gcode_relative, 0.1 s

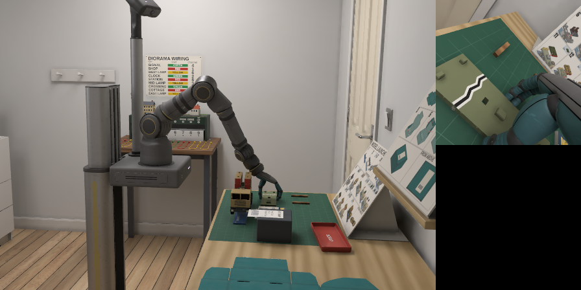R 527 39 12, 0 0 -100, 100 -2 0, 55, tips 13 6 105, 18 73 106, 3 74 105. Base. Camera 529 -1930 566, -11 98 -17, 99 11 1

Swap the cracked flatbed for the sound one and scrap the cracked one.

G91 G1 X0.6 Y-1.5 Z7.2 A0.0 B0.0 C0.0 S40.7
